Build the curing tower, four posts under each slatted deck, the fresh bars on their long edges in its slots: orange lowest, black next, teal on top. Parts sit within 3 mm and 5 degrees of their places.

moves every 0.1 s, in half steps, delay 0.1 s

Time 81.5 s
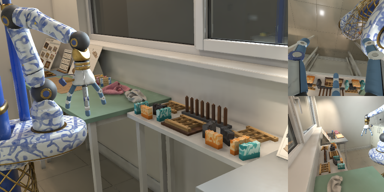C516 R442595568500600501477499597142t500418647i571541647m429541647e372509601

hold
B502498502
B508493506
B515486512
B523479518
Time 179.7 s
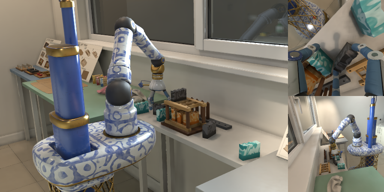C516 R510640696492599489558513580092t500446646i546526646m453527647e479529649

Rt500501501i490495500m510495500
Rt500507500i483491498m517490498
R500500500t500513499i478489497m521488497
hold
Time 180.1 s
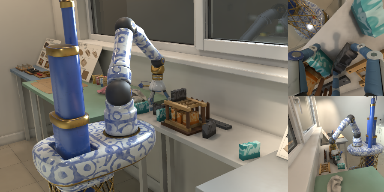C516 R510641696492599490558513580087t500448647i545524647m455524647e479529649

Rt500497500i499504500m501503500
Ri500505500
hold
Ri498505500m503505500
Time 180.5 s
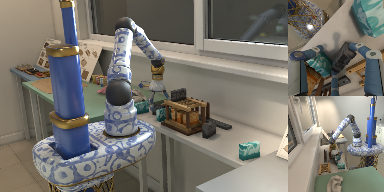C516 R510641696492599490558513580081t500455646i545521647m454520647e479529650

R500496500i497504500m504505500
R502476501i496504500m505505500
R505448498501498498500m505503500
R512416492503488499500i495500500m505500500
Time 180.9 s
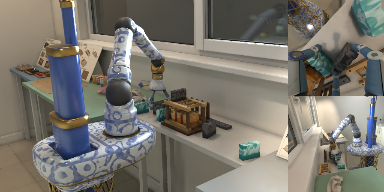C516 R511639696492599490558513580089t500450647i546527647m454528647e479528649

R519394484503478499500i494499500m506499500
R527388470503466497500m506498500
R532390455502458494500i493498500m506497500
R538394442502454494500i493497500m507497500
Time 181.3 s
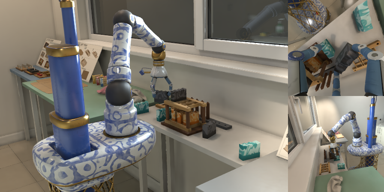C516 R514618693495600492545510589089t500450647i546528647m455529647e479519637

R542402430500454496500i492497500m507496500
R547412422500454496500i492497500m508497499
R551420417498454495500i491497500m508497499
R557428413498454495500m508497499
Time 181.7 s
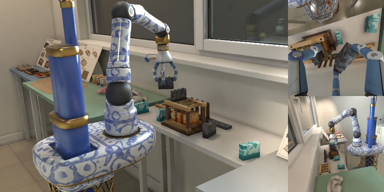C516 R524597679502600494513506599087t500450647i546527647m455526647e479511619

R561434410498454493500i491497499m508497499
R564440407497452492500i490497499m509498499
R566452406494452493500
R565490414494454493500i490498499
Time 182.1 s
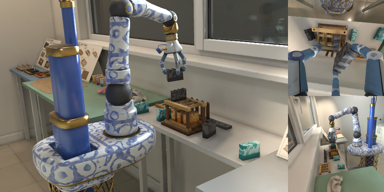C516 R537583661508600496479506598086t500450647i545525647m455525646e479507603

R558532426495456492500i489498499m510499500
R534574462496462494500
R508598497496470494500i489498499m511499500
R496590511497484497500i489498499
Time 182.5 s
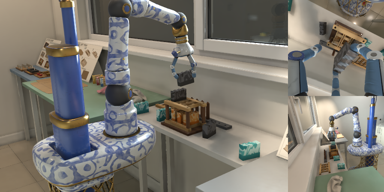C516 R548588646514599497450510586086t500450647i545525647m454525647e479506598

R495564509499494497500i488498499m512499499
R496538505m512498499
R499516504m513498499
R499506502i487499499
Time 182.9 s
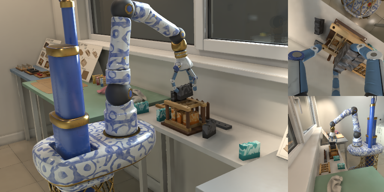C516 R548603648516599496444512582086t500450647i545525647m455525647e481507604

hold
Rm514498499
hold
Ri486498499m514498498
Rm515498498
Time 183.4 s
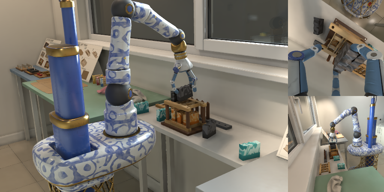C516 R547604649516599496444512582086t500450647i545525647m455525647e481507604

hold
Rm515498498
R500500500502500501500i485498498
R499510497506500502500m515498498
R500518496507498503500i484498498m516498498
